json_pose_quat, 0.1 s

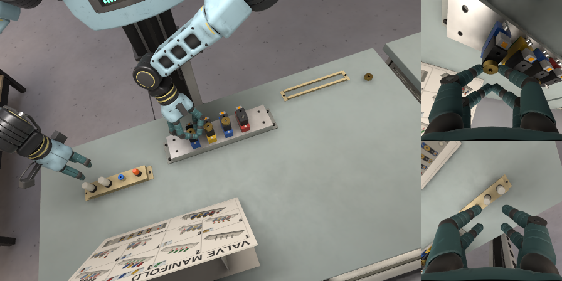R 413 -300 170, 0 0 -100, -61 -79 0, 33, tips 18 -24 131, 19 25 131, -19 25 131, -19 -24 131. L 398 33 121, 39 20 -90, -47 88 -1, 21, tips 19 17 131, 19 -21 132, -19 -6 128, -19 8 128. Base. Camera 765 67 763, -45 1 -89, 29 95 -14
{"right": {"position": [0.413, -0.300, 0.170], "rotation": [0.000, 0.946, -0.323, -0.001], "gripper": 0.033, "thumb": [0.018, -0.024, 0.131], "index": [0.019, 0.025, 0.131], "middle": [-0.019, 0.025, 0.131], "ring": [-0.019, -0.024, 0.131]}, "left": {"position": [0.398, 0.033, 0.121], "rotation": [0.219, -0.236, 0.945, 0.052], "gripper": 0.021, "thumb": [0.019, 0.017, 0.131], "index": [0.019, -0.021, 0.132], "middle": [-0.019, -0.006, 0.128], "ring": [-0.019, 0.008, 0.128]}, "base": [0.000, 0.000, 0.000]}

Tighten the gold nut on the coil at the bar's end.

{"right": {"index": [0.019, 0.024, 0.131]}, "left": {"position": [0.394, 0.039, 0.123], "rotation": [0.201, -0.448, 0.865, 0.102], "gripper": 0.027, "thumb": [0.019, 0.021, 0.131], "index": [0.019, -0.024, 0.132], "middle": [-0.019, -0.010, 0.128], "ring": [-0.019, 0.012, 0.129]}}
